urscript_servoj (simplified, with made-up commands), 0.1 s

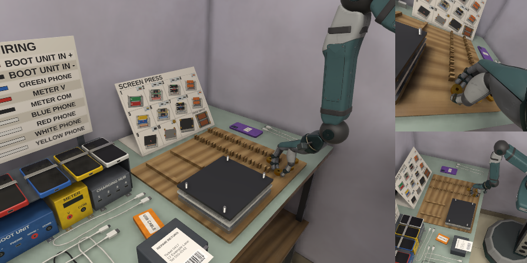R joints -1 57 132 -49 25, 477 37 28, 9 26 -96, 95 -32 0, 25, tips 15 23 125, 24 65 126, 6 63 126. Torso joints 742. Base. Camera 82 735 563, 68 -57 -46, -63 -77 1
servoj([-0.0201, 0.9935, 2.3059, -0.8568, 0.4442])
rq_move(187)
set_thumb([0.015, 0.023, 0.125])
set_index([0.024, 0.065, 0.126])
set_middle([0.006, 0.063, 0.126])
set_torso([0.742])
set_base([0.000, 0.000, 0.0000])

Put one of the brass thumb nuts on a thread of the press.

servoj([-0.0211, 0.9935, 2.3061, -0.8563, 0.4449])
rq_move(230)
set_thumb([0.016, 0.030, 0.124])
set_index([0.023, 0.061, 0.125])
set_middle([0.006, 0.061, 0.125])
set_base([0.000, 0.000, 0.0001])
